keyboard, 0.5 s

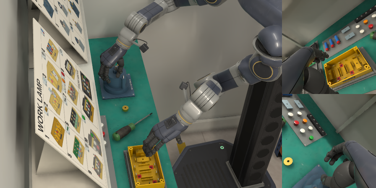R -73 1255 1360, 0 100 0, -84 0 -55, 30, tips 14 24 124, 24 69 125, 6 69 125, -10 40 66, -21 39 59. L 109 1208 986, 0 100 0, 96 0 27, 96, tips 15 12 123, 21 -106 124, 4 -106 125, -13 -107 122, -28 -104 102. Base. Camera 2146, 2 70 71, 100 -3 0

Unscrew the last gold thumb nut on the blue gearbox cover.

R> a16 r12 w23 e20 x1
